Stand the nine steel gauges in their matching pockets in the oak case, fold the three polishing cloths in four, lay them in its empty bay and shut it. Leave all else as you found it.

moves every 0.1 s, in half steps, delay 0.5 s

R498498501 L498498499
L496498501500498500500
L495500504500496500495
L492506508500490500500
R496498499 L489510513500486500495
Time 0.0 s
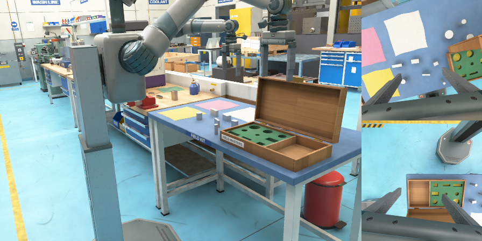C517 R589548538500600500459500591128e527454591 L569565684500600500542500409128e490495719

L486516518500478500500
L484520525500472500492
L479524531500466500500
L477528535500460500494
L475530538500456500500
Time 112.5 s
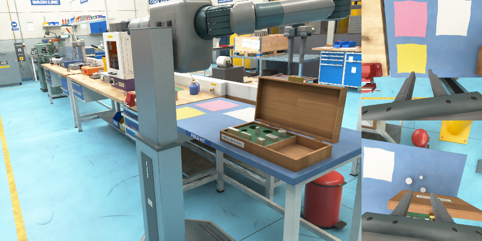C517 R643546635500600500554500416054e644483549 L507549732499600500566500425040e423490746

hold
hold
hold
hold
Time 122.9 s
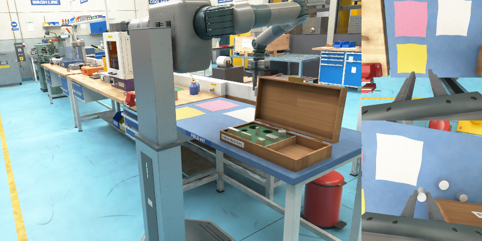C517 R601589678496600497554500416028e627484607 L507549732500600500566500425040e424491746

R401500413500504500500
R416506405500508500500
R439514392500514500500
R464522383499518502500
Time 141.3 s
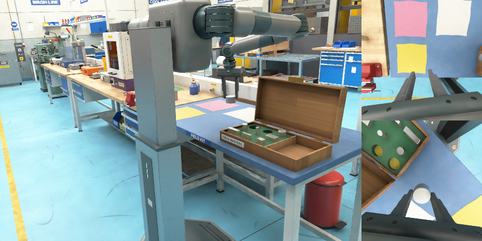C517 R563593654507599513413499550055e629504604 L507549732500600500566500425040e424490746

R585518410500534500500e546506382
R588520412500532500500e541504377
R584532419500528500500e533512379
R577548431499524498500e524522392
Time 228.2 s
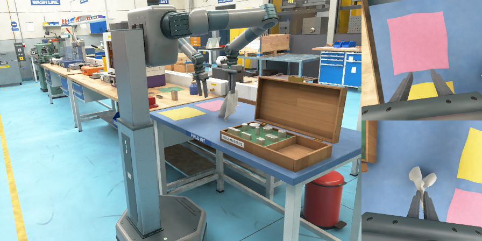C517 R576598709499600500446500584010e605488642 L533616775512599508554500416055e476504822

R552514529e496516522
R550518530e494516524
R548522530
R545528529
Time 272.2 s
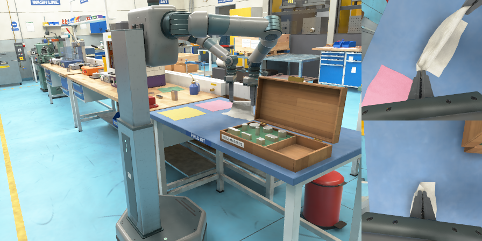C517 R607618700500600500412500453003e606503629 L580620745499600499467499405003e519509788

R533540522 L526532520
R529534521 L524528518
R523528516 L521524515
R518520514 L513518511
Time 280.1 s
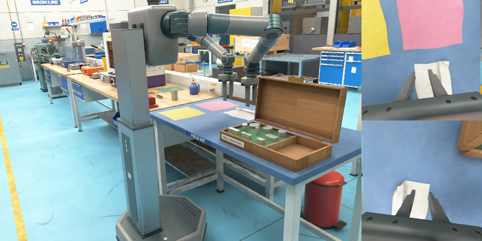C517 R600618695499600500416499446041e606503626 L572618740500600500584500554041e519508789

R496534499 L496534501
R496524499 L496524501
hold
hold
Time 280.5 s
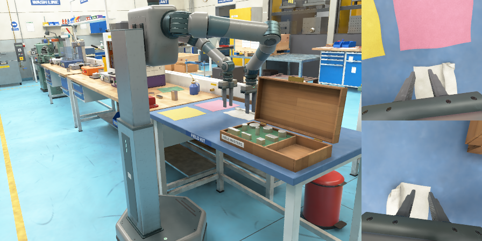C517 R600630695499600500416499446041e605510629 L571630739500600500584500554041e519515786

hold
L496500499
hold
hold
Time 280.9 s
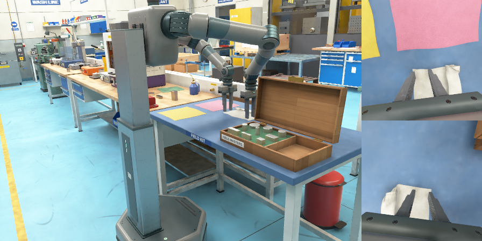C517 R599635695499600500416500446041e604513630 L571635740500600500584500554041e519518785

hold
hold
R498500501 L498500501
R498502501 L498502501
R498504501 L498504501
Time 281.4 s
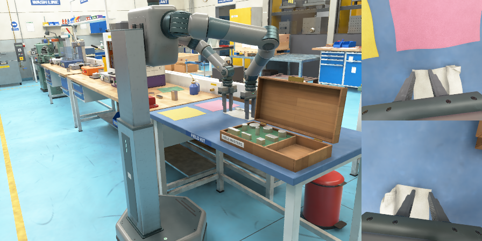C517 R599636695500600500416500446041e604513630 L571636739500600500584500554041e519519785

R498504501
R498506499 L498504501
R498504499500500500494 L496504501500500500494
R496504499 L496504499
R496504501 L496504499
hold
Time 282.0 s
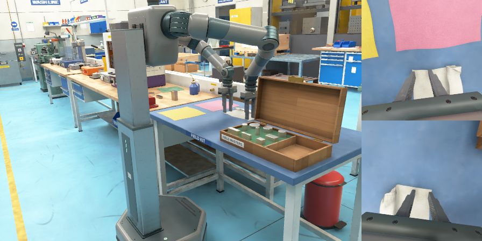C517 R599637695500600500416500446041e604514630 L571637740500600500584500554041e519519785

R498504501500500500493 L498504501500500500493
hold
R498502499500500500493 L498504501500500500493
L498502501
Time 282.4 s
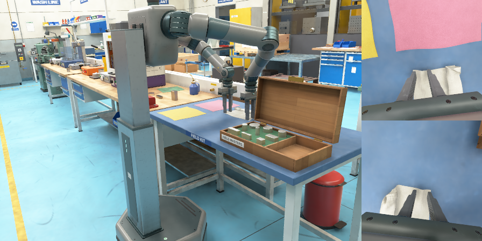C517 R599637695500600500416500446035e604514630 L571637740500600500584500554035e519520785

R498502499500500500493 L496502501500500500493
hold
R498504499500500500495 L496502501500500500495
R498502499
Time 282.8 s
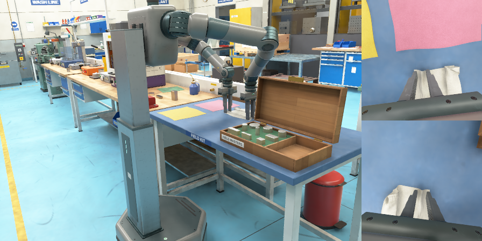C517 R600637695500600500416500446021e604515630 L571637739500600500584500554021e519520784

R496502499500500500497 L496502501500500500497
hold
R496502499500500500506 L498502501500500500506
hold
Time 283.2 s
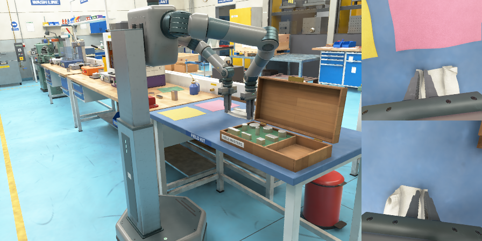C517 R600637695500600500416500446008e604514630 L571637739500600500584500554008e519520785

R498502499498500501497
L496502501500500500497
R498504499500500500506
L496502501500500500506
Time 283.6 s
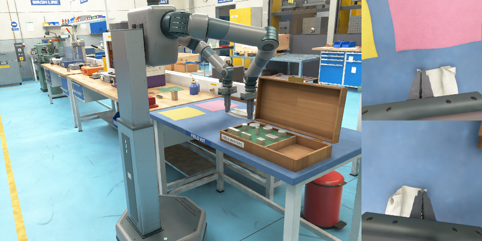C517 R599637695500600500416500446008e604515630 L571637739500600500584500553007e519520785

R498502499
hold
L498502501500500500497
hold
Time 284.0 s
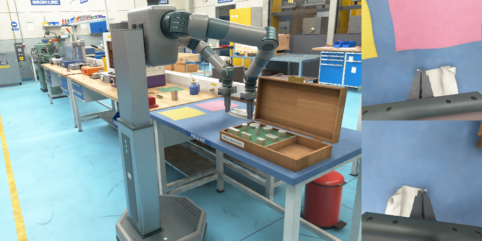C517 R599637695500600500416500446007e604515630 L571637739500600500585500553003e519520785

L498504501500500500506
hold
L496502501
R498504499
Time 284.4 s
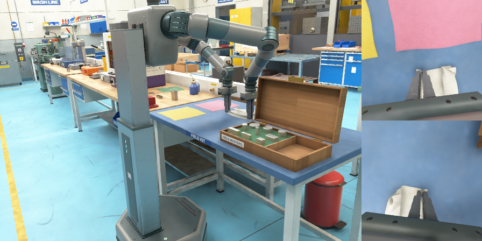C517 R599637695500600500416500446007e604515630 L571637740500600500585500553003e519520785

hold
hold
R498502499
hold
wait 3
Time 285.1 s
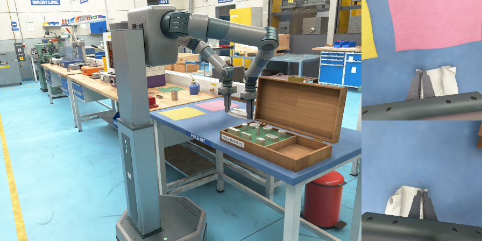C517 R599637695500600500416500446007e604515630 L571637740500600500585500553007e519520785

hold
R498504499
hold
R498502499
hold
L498504501
hold
R498504499
L496502501
hold
R498502499
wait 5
R498504499
hold
R498502499
hold
hold
hold
R498504499
hold
R498502499
R498502499498500501495 L498504501500498500495
hold
hold
L496502501
R498504499
hold
hold
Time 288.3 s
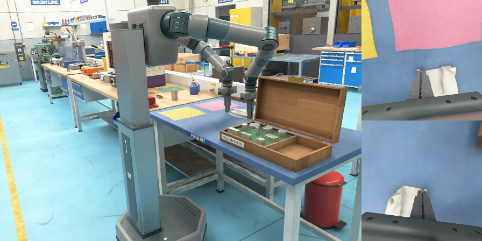C517 R599637695500600500416500446003e604515630 L571637740500600500584500554002e519520785

hold
R498496501 L498496501
R498488501 L498488501
R499474502 L499474502
R499458502 L499458502
R501440504 L499442504
R502428506 L500428506
R502416508 L502416508
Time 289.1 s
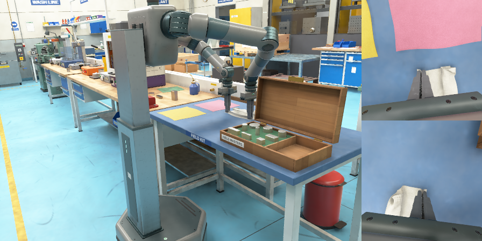C517 R599637695499600500416499446003e604515630 L571637740500600500584500554002e519519785

R502410508500498500500e508444492 L504410507
R505406509e508440490 L505406509
R507404511e506440492 L507406511
R508404512500500500500e505440495 L508406512
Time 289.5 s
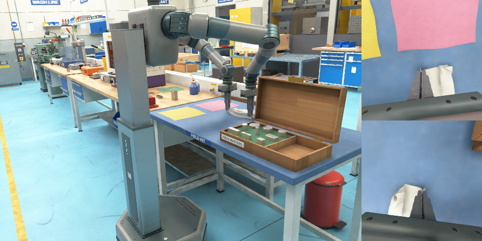C517 R600628695500600500416500446003e605510628 L572628740500600500584500554002e519514787

R511404516 L511406516
R514406519 L513406517
R518406520e502468501 L516408520e496442509
R520408521e499452504 L518408522
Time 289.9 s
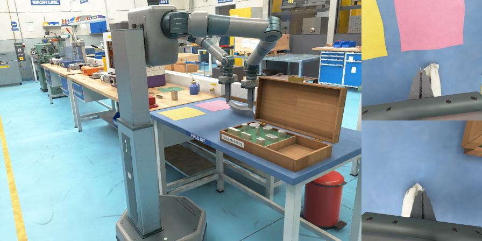C517 R601616697500600500416500446003e606501626 L573616741500600500584500554002e518505791

R520410521 L518410522
R520410521 L518412520
R516416520 L516416520
R515426519 L515426519
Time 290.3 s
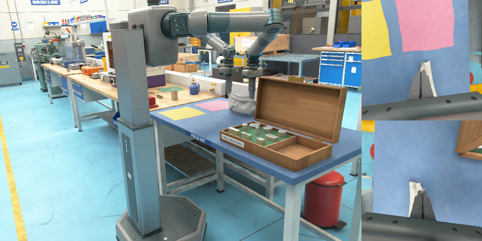C517 R604600700500600500416500446003e607492625 L576600744500600500584500554002e517496793

R512438515 L512438515
R509454510 L509452512
R507466509 L504466507
R502478506
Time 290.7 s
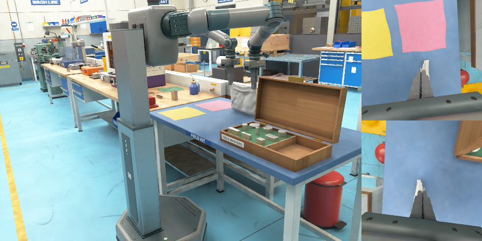C517 R607586703500600500416500446003e606485625 L579587748500600500584500554002e516487795

R499488502499500498500
hold
hold
L498498501
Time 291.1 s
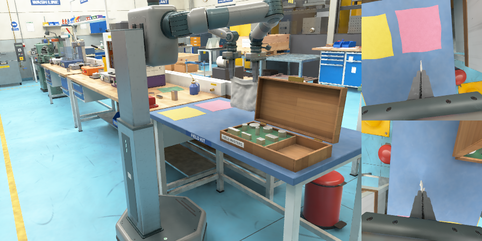C517 R609580705500600500416500446003e606481625 L580580749500600500584500554002e515482795

hold
hold
hold
hold
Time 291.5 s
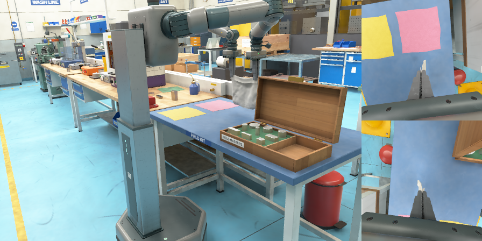C517 R609579705500600500416500446003e606480625 L581579750500600500584500554002e515482795

hold
hold
hold
hold
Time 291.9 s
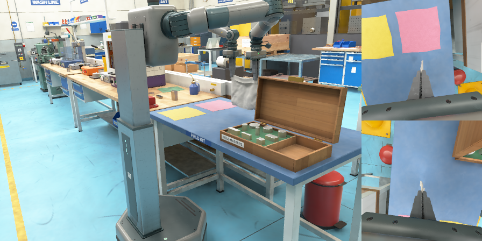C517 R609579705500600500416500446003e606480625 L581579750500600500584500554002e515482795

hold
hold
hold
hold
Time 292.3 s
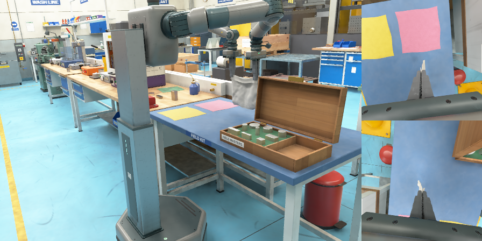C517 R609579705500600500416500446003e606480625 L581579750500600500584500554002e515482795

hold
hold
hold
hold
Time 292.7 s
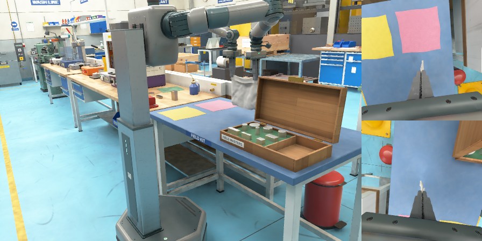C517 R609579705500600500416500446003e606480625 L581579750500600500584500554002e515482795

hold
hold
hold
R496502499 L496502499
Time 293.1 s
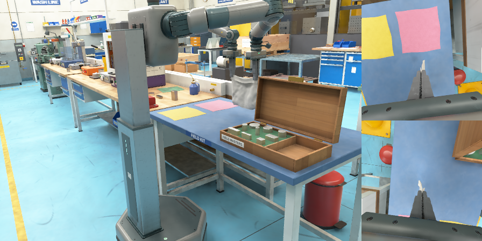C517 R609579705500600500416500446003e606480625 L581579750500600500584500554002e515482795

R493506498 L493506498
R488514495e501506502 L488514495
R485520492e501506502 L483520492
R480530489 L478530489
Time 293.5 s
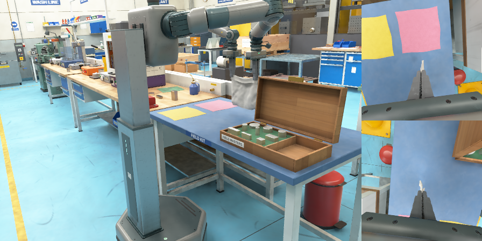C517 R609579705500600500416500446003e606480625 L581579750500600500584500554002e515482795

R475538486 L473538487
R471544483 L471544483
R468546480 L466546480
R465544478 L463546477
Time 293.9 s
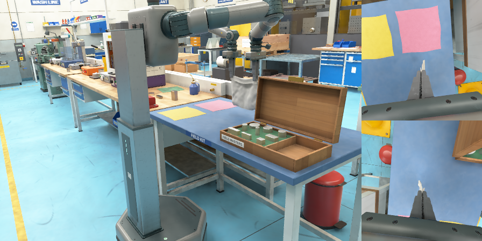C517 R608581704500600500416500446003e606481625 L580581749500600500584500554002e515483795

R460542476 L460542476
R458540476 L460540474
R456538475 L458540474
R458538474 L458540474
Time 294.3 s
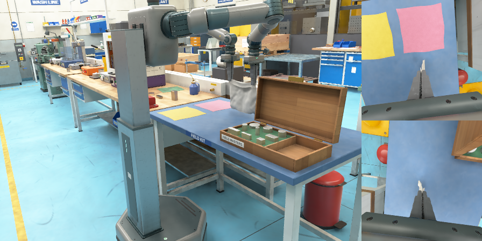C517 R604588702501600500416500446003e606484625 L576588746500600500584500554002e515486796

R458540474e501522496 L458540476
R458538474e501518496 L458538474
R458538474 L458538474
R456538475 L456538475e506522492
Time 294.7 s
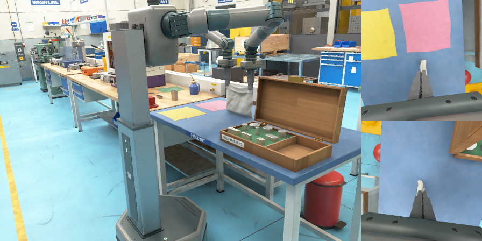C517 R598594698500600500416500446003e606487623 L570595742500600500584500554002e515490796

R456538475 L456538475
R458538474 L458538474
R458540474 L455540473
R458540474 L458540474
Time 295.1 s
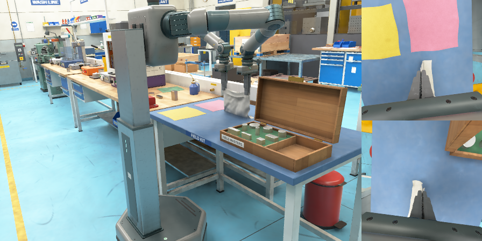C517 R593600694501600500416500446003e607490622 L564600739500600500584500554002e515493796

R456538475 L458538474
R455536473 L455538473
R455534473 L455536473
R455536473 L455536473
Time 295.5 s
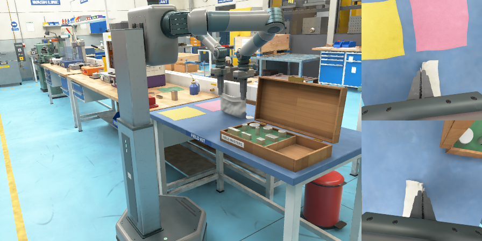C517 R586607690500600500416500446003e607494621 L557607735500600500584500554002e515497795

R455536473 L455536473
R455536473 L455534473e504532491
R455534473e497532497 L455534473e505530488
R455534473 L453534473
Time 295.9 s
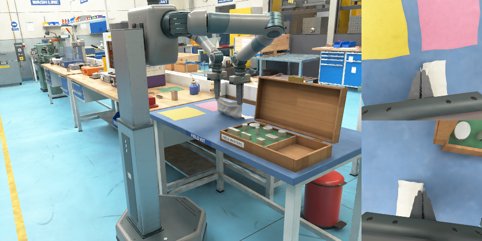C517 R581612686500600500416500446003e606499620 L552613731500600500584500554002e515502794

R455534473e493544489 L453534473
R453534473e490558478 L455536473
R453536473 L455536473
R456536475 L455536473
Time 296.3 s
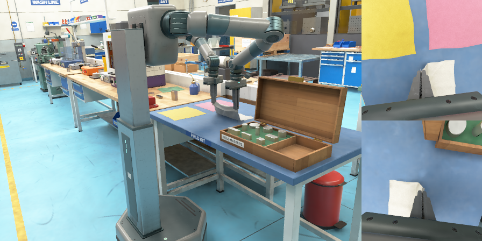C517 R574618682500600500416500446003e606505618 L545618727500600500584500554002e516507793

R458536474 L458536474
R465540478 L463542479
R473544485 L473544485
R485544492 L483544492
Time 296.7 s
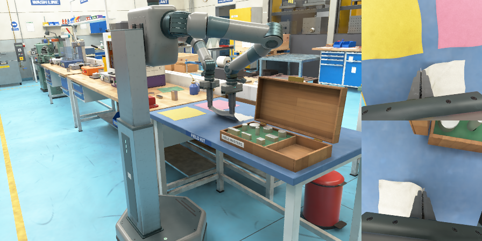C517 R567624678500600500416500446003e604512616 L539624723500600500584500554002e516512791

R493540498 L493540498
R498530501 L499532502e500518492
R501520502 L501522502
R501512502
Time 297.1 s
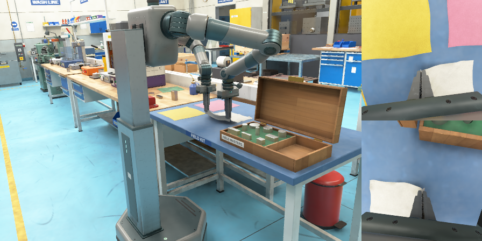C517 R562631674500600500416500446003e603519615 L533631719500600500584500554002e516519789

hold
hold
hold
hold
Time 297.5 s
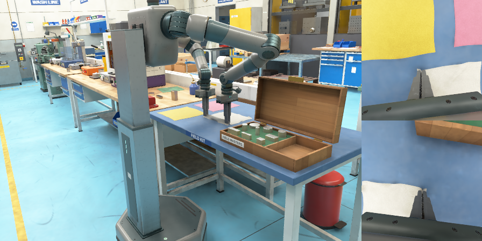C517 R562636674500600500416500446003e602523615 L533636719500600500584500554002e515523788

L498502501
R498502501
hold
R498502499500500500513 L496500501500502500513
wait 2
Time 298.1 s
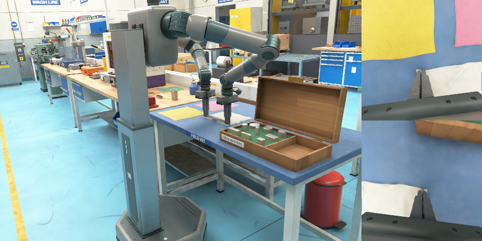C517 R562637674500600500416500446003e602524615 L533637719500600500584500554002e515523788

R496498501 L498500501500500500500
hold
hold
R498498501
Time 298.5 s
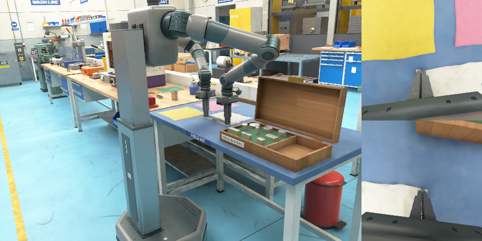C517 R562637674500600500416500446016e601524615 L533637719500600500584500554016e515523788

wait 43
R498498501500500500515 L498500499500500500515
hold
hold
hold
hold
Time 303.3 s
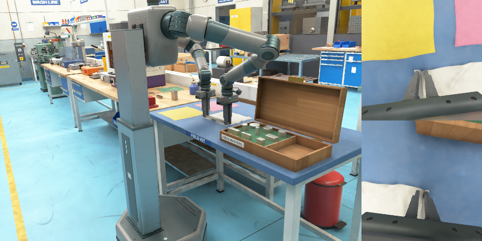C517 R562637674500600500416500446016e601524615 L533637719500600500584500554015e515523788

L496500501
hold
hold
hold
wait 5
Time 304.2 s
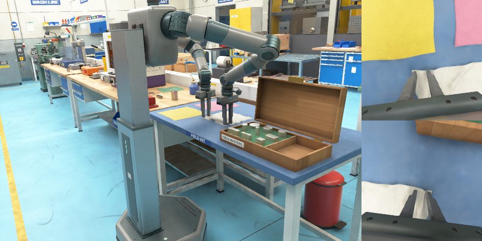C517 R562637674500600500416500446031e601524615 L533637719500600500584500554030e515523788

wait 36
R496498501500500500516 L498498501500500500516
hold
hold
hold
hold
R498498499
hold
hold
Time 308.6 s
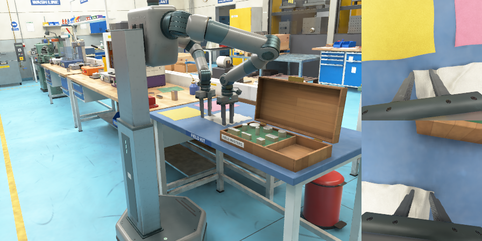C517 R562637674500600500416500446047e601524615 L533637719500600500584500554046e515523788

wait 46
R498492501 L496494501
R498486501 L496486501
R498474501 L498474501
R498462501 L498462501
R501448504 L502450501
R508438508499500498503 L508440506500500500503
R522438519e512452507 L523438516
R535444530500500500504e512450513 L537444527500500500503
